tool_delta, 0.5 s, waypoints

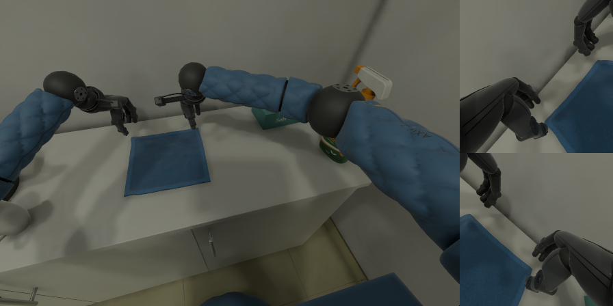R -129 421 508, 0 100 0, -33 0 95, 43, tips 17 17 123, 26 76 125, 6 76 124, -15 76 121. L -328 420 479, 0 100 1, -2 1 -100, 42, tips 17 -17 124, 26 -76 125, 6 -76 125, -15 -76 121. Camera 488, 0 76 65, 100 0 0

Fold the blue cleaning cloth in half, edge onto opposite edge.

R495505550504500501501t500500500i500500500m500499500r500500500 L515510550496500480500t500500500i500500500m500500500r500501500
